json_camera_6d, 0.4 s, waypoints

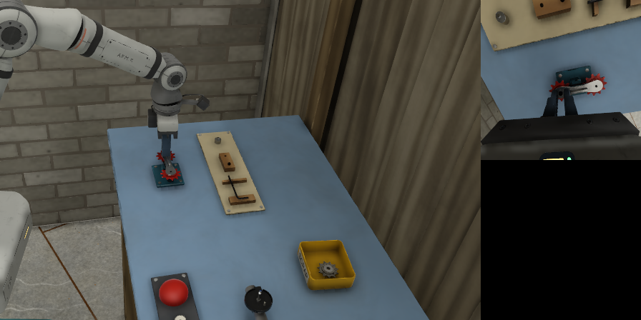R -188 -27 1386, -10 78 62, 16 63 -76, 11. Camera 910, 11 -78 -61
{"arm": {"position": [-0.188, -0.027, 1.386], "rotation": [0.982, -0.018, 0.188, 0.158, 0.627, -0.763], "gripper": 0.011}}

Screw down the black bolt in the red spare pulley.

{"arm": {"position": [-0.188, -0.027, 1.386], "rotation": [0.987, 0.009, 0.157, 0.117, 0.629, -0.768], "gripper": 0.000}}
